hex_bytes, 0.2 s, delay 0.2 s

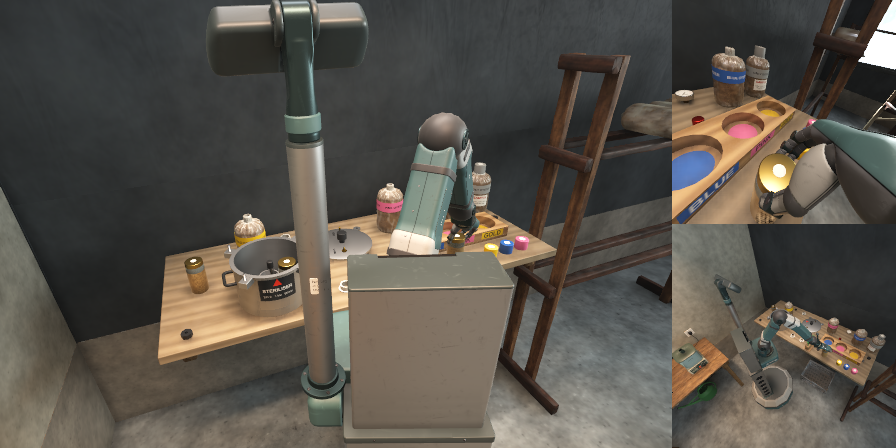R 391 654 1123, -20 91 37, 87 0 49, 48, tips 15 12 124, 25 75 125, 6 76 125. Base. Camera 762, -2 46 89, 100 4 0

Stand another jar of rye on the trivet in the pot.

8647E9743800800800A61800800800800800800800800800800800800
